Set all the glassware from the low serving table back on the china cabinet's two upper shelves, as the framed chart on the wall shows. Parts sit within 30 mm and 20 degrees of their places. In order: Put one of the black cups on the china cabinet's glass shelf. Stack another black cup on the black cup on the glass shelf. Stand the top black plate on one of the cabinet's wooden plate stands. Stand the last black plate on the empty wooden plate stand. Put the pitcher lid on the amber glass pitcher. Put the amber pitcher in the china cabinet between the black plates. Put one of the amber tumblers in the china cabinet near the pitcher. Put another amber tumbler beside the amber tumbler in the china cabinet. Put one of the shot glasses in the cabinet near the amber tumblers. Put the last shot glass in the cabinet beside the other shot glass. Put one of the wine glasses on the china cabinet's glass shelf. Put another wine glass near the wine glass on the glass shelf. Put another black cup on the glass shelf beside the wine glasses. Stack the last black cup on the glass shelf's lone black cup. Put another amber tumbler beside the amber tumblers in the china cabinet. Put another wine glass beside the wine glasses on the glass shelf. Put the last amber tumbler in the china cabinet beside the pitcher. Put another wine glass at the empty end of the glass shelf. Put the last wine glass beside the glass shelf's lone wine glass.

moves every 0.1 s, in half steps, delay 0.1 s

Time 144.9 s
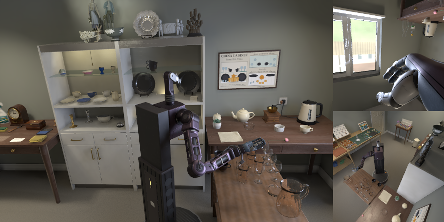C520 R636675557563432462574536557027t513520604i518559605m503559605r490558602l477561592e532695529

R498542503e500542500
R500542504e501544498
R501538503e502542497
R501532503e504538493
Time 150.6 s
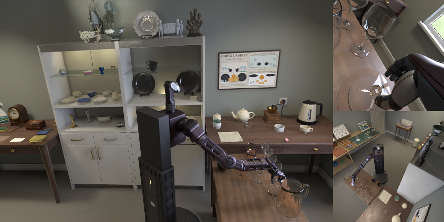C520 R671758570500600500594500534040t512513604i518566605m503566606r490565602l477568592e584704558

R496544502
R497534501t500505500i500495500l500497500
Rt500504500i500495500m500494500r500495500l500497500
R499504502t500503500i500495500m500494500r500495500l500497500
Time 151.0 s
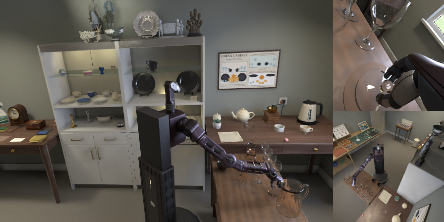C520 R671767570500600500594500534030t513518604i518561605m503560606r490561602l477565592e586704562

Rt500503500i500495500m500494500l500497500
Rt500503500i500495500m500494500r500495500l500496500
Rt500504500i500495500m500494500r500495500l500496500
Rt500504500i500495500m500494500l500496500
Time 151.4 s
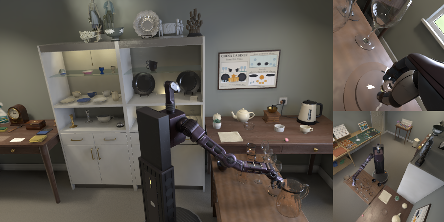C520 R671767570500600500594500534020t513521604i518554605m503553606r490555602l477561592e586704563

Rt500504500i500495500m500494499r500495500l500495500
Rt500504500i500495500m500498499r500495500l500495500
Rt500504500i500495500r500495500l500494500
Rt500499500i500494500r500495500l500494500
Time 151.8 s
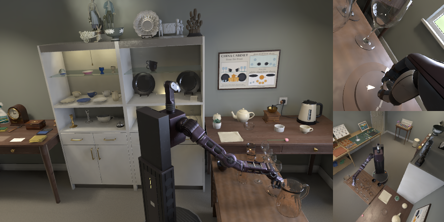C520 R671767570500600500594500534012t513525604i518548606m503549606r490549602l477555592e586704563

Ri500494500r500495500l500494500
Rt500504499i499498499r500495500l500492500
Rt500508498i499499498m500498499
hold
